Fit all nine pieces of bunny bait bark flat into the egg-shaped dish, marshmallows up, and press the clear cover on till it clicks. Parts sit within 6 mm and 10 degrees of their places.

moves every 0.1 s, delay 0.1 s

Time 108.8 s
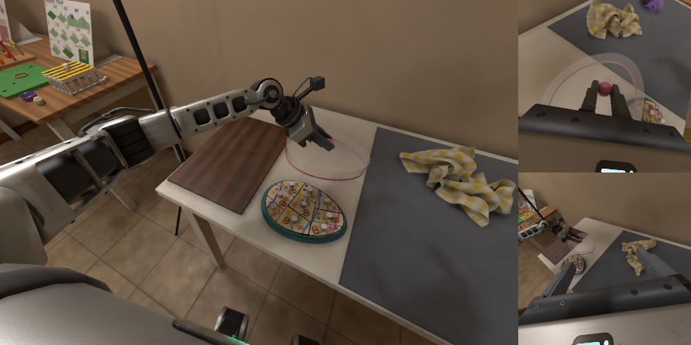C550 R616522270475544586596500528110e615560189 L547585348579561497496500400023e440556316 E517549

L476500453
L476501453
L477502455
L483509464
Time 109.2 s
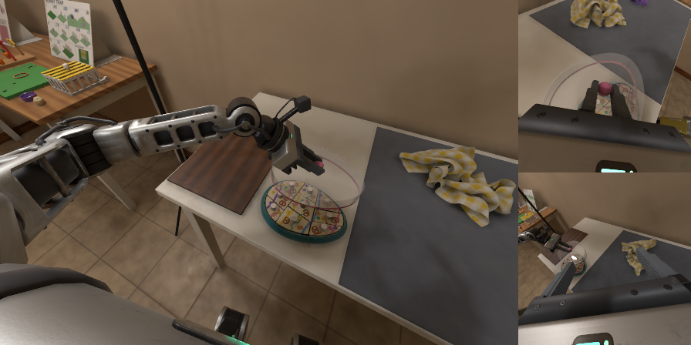C550 R616522270475544586596500528110e615560189 L534586325579561497496500400023e423557311 E517549

L489516477
L495516489
L498511497
L500507500
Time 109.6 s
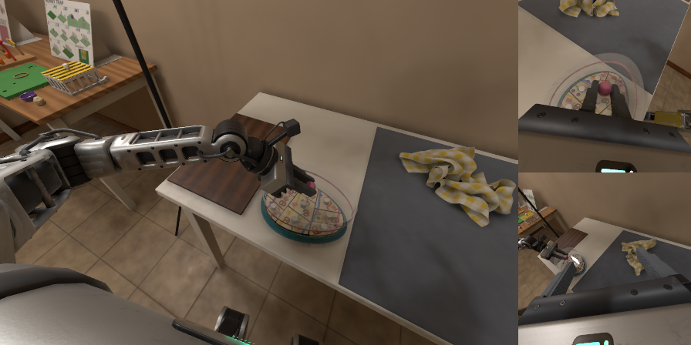C550 R616522270475544586596500528110e615560189 L530591317579561496496500400023e415560306 E517549

L500505500
L500503500
L500502500
hold
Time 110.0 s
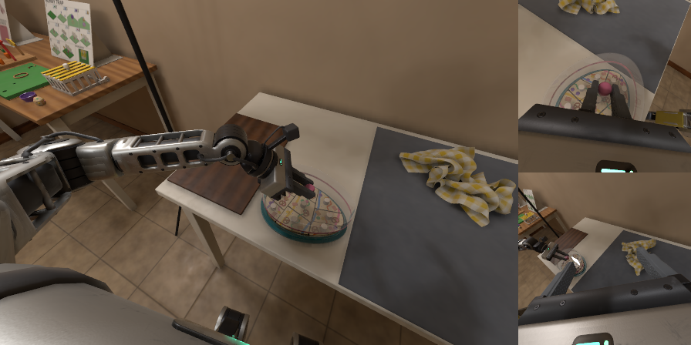C550 R616522270475544586596500528110e615560189 L530593317579561496496500400023e416561306 E517549

hold
hold
L500506500
L500513500
L500515500
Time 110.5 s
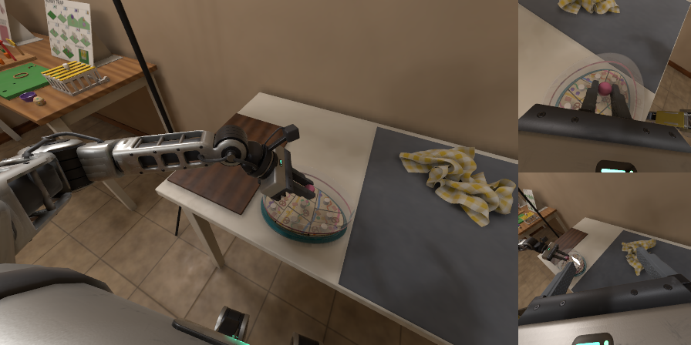C550 R616522270475544586596500528110e615560189 L530594317579561496496500400023e416561306 E517549

L500513501
L500511500500499500500
L500509500
L500507500
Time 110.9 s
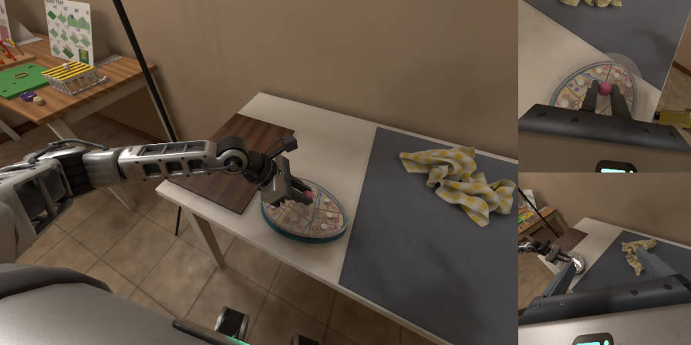C550 R616522270475544586596500528110e615560189 L530600317579561497496500400023e416564304 E517549

L499506500
L500507500
L500508500
L499511500
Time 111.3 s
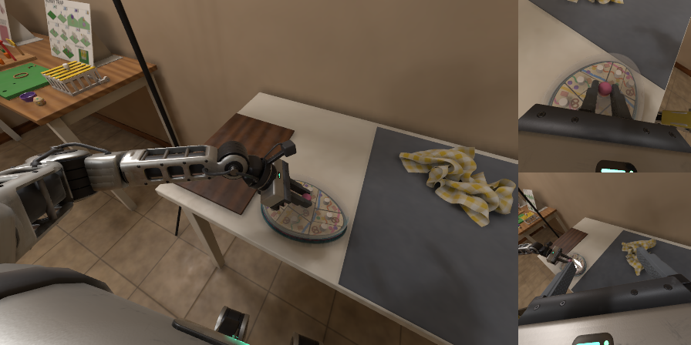C550 R616522270475544586596500528110e615560189 L530603317579561497496500400023e416565304 E517549

L499513500
L499513500500500502500
hold
hold
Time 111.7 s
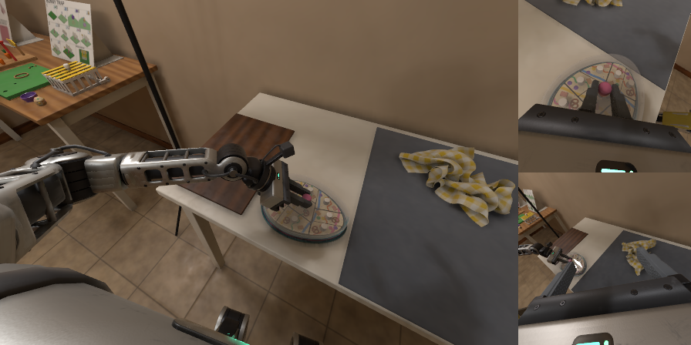C549 R616525275475544586596500528110e615563194 L530607322581559497496501400023e415569308 E517549

L500507500
L500503500
L500500500
L500499500
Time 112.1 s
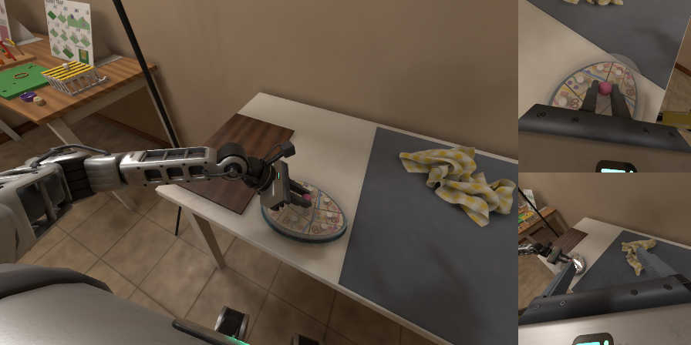C550 R616522270475544586596500528110e615560189 L530603317580560497496501400023e416565303 E517549

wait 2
L500498500
hold
L500499500
L500500500500500500521
hold
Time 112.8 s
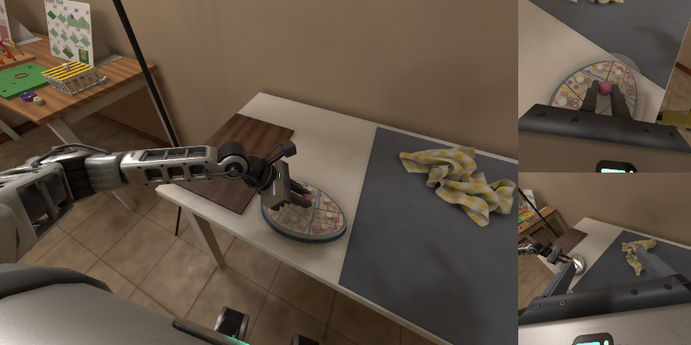C550 R616522270475544586596500528110e615560189 L530603317579561497496500400023e416565304 E517549

hold
hold
L500499500
L500489500
L499477500
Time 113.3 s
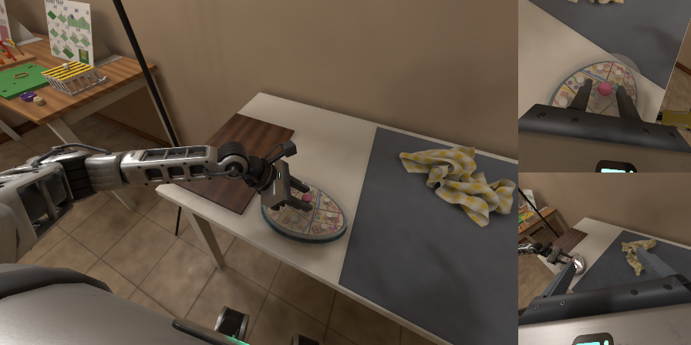C550 R616522270475544586596500528110e615560189 L530603317579561497496500400044e416565304 E517549

L496465502
L491456504500500500526
L482457507e484475504
L475463510e478475499
